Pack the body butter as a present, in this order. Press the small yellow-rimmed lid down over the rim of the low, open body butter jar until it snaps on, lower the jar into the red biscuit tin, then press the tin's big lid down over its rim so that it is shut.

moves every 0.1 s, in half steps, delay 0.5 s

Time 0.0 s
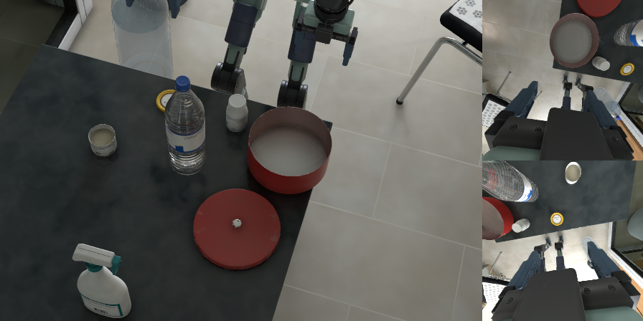C558 R459820548500600500405500530094e465756622 L551824520500600500405500530094e587756585

hold
R502512500498500500500
R502532498496500501500
R505562497493500503500
R507592495489500504500
R512616494485500505500
R512630494482500506500
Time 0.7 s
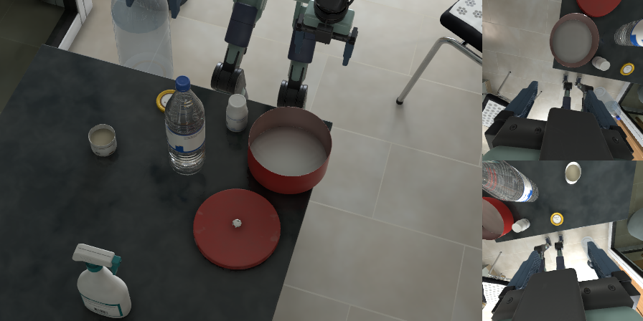C558 R459820548500600500405500530094e465756622 L551824520500600500405500530094e587756585

R512634492482500506500
R514634493482500506500
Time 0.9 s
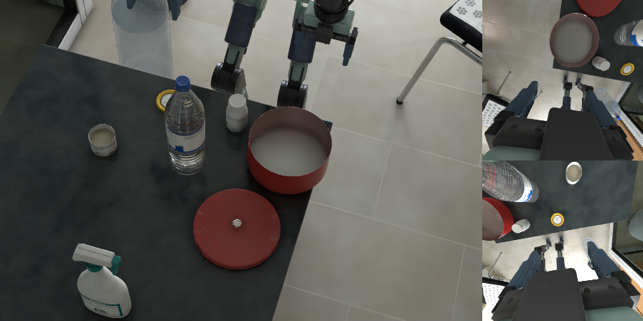C558 R459823548500600499405500530094e465756623 L551824520500600500405500530094e587756585

R514634493483500504500
R514634493483500504500
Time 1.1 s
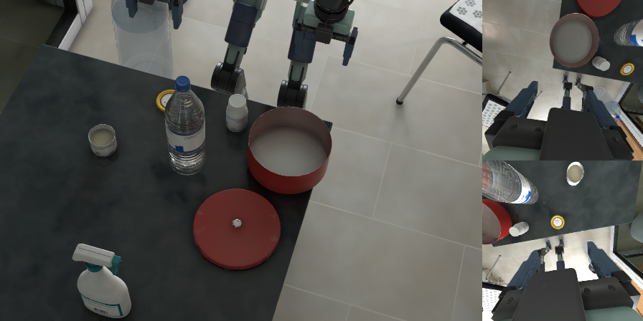C558 R460831547499600496405500530094e465756623 L551824520500600500405500530094e587756585

R514632493483500504500
R514626493483500504500
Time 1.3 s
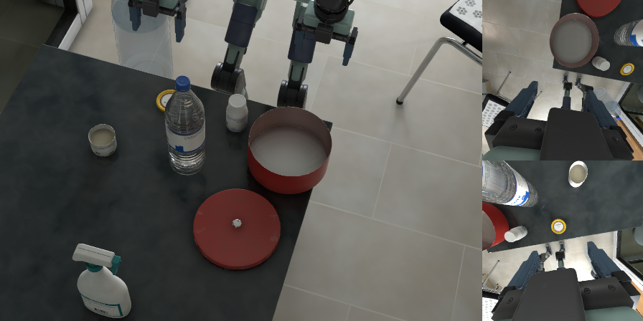C558 R461842547497599490405500530094e464757623 L551824520500600500405500530094e587756585

R512608494485500505500
R509582496489500504500
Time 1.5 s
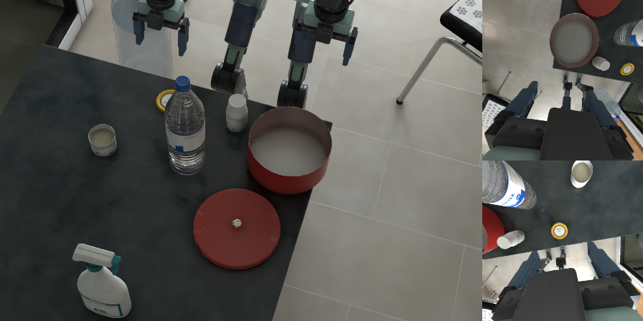C558 R462853546495599486405499530094e464758620 L551824520500600500405500530094e587756585

R505550497493500503500
R502524498
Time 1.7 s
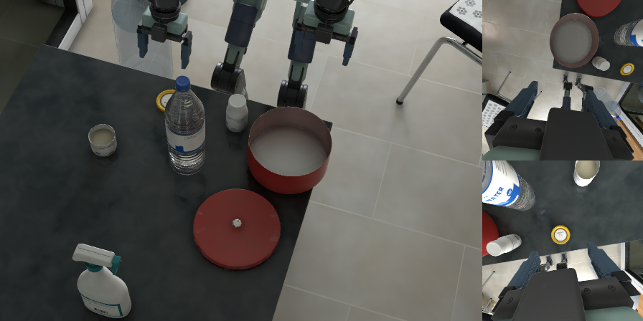C558 R463865545494598481405500530094e464760617 L551824520500600500405500530094e587756585

R500508500
hold
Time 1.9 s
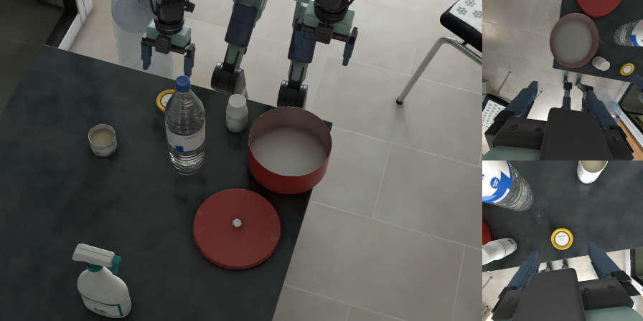C558 R464875545492597476405500531094e465763611 L551824520500600500405500530094e587756585

hold
R500502500
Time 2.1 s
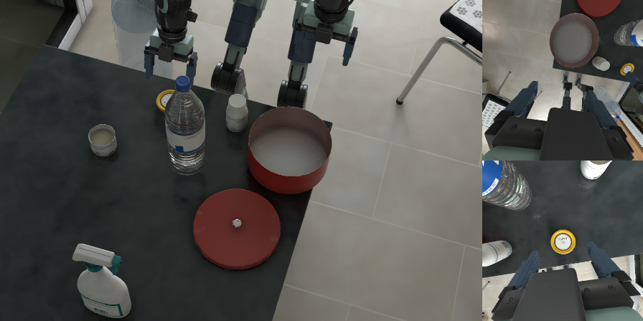C558 R465882545491596473405500531094e468766606 L551824520500600500405500530094e587756585

R499514496
R497528493
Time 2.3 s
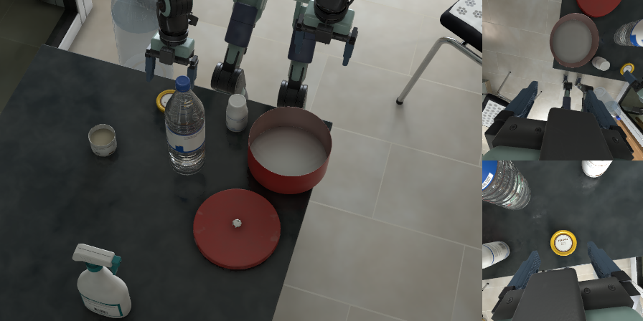C558 R465884544491596472405500530094e469767604 L551824520500600500405500530094e587756585

R495548487
R493560486
R495560487
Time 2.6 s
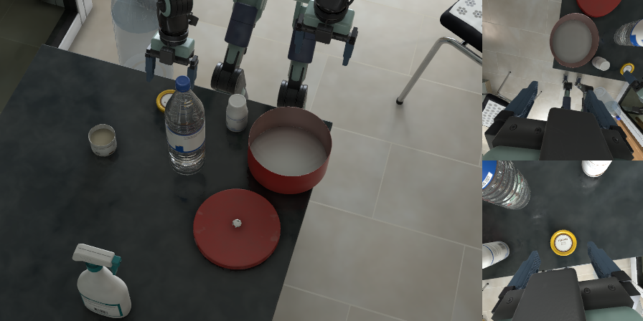C558 R465884545491596472405500530094e470767604 L551824520500600500405500530094e587756585

R496550491
R499536494
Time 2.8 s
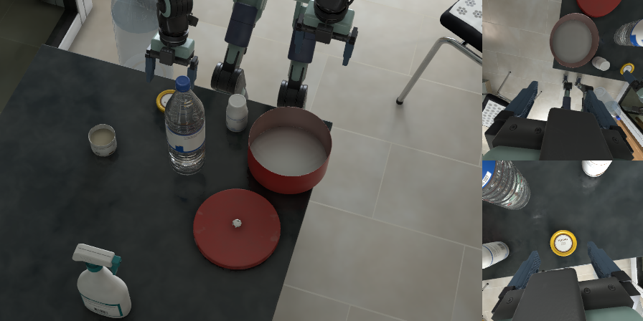C558 R465885544491596472405500530094e470767604 L551824520500600500405500530094e587756585

R499528496
R500518498
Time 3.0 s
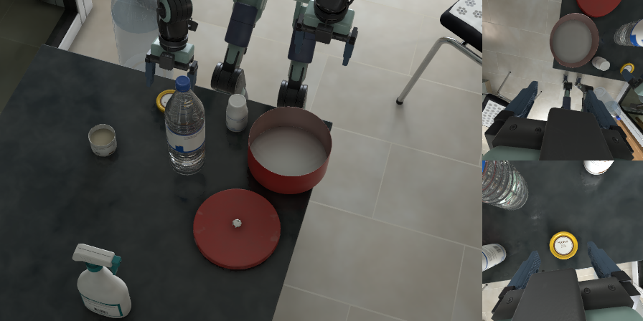C558 R465889543491596472405500530094e470769601 L551824520500600500405500530094e587756585

hold
hold
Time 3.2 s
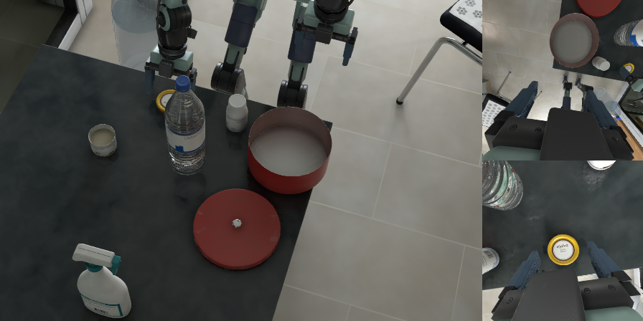C558 R464895542491596473405500530094e471773597 L551824520500600500405500530094e587756585

hold
R500502500500500500460
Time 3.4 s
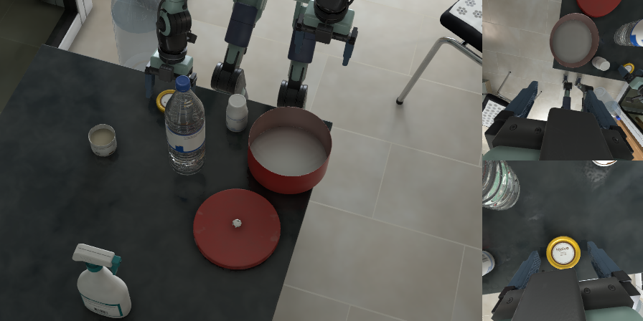C558 R464898542491596472405500531094e472776595 L551824520500600500405500530094e587756585

R500502500500500500460
R500502500500500500460
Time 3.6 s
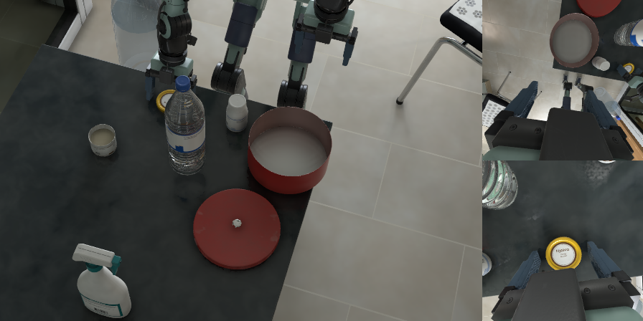C558 R464899541491596472405500530094e473777594 L551824520500600500405500530094e587756585

R498500500500500500490
R498500500500500500490
R498500500500500500490
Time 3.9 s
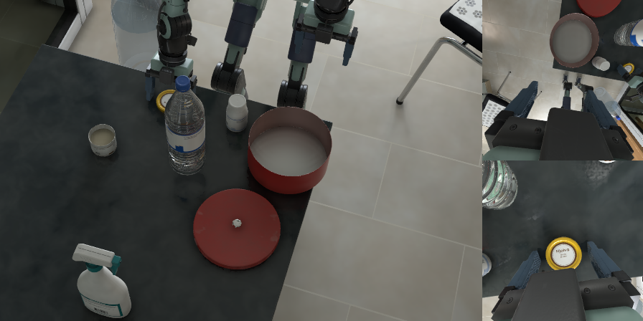C558 R464899541491596472405500530094e473777593 L551824520500600500405500530094e587756585

R500500500
hold
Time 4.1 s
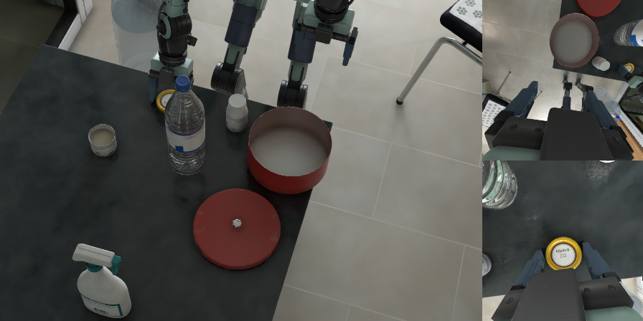C558 R464899541491596472405500530071e473777593 L551824520500600500405500530094e587756585

hold
hold
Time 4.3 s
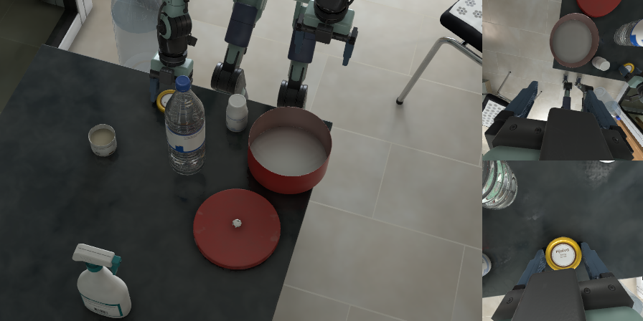C558 R464899541491596472405500530071e473777593 L551824520500600500405500530094e587756585

hold
R498482500
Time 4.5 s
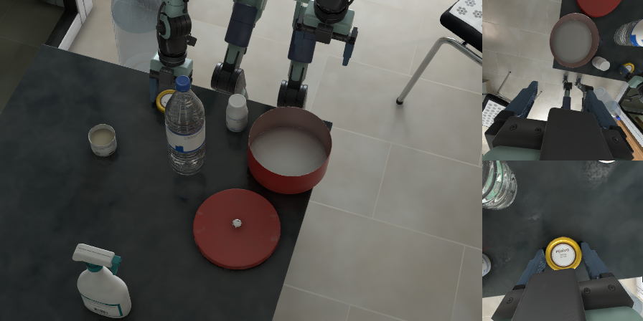C558 R464899541491596472405500530071e473778593 L551824520500600500405500530094e587756585

R495464495
R480444481
R461434465
R435440444
R419452431
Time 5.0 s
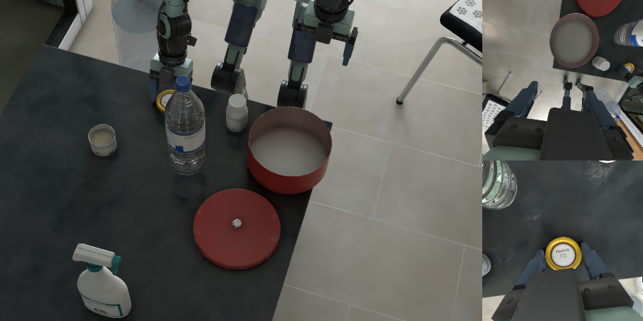C558 R464899541491596472405500530071e473778593 L551824520500600500405500530094e587756585

R409464422
R407468420
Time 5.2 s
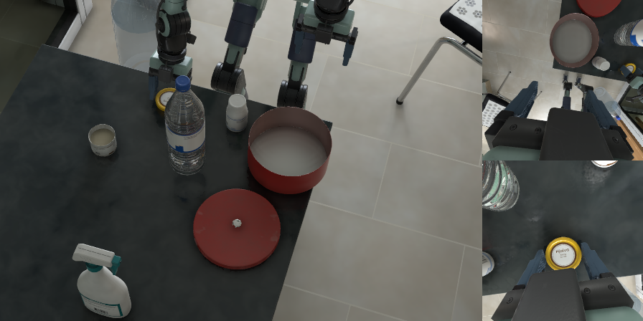C558 R463896541491596472405500530071e472776595 L551824520500600500405500530094e587756585

R405470419
R407470420
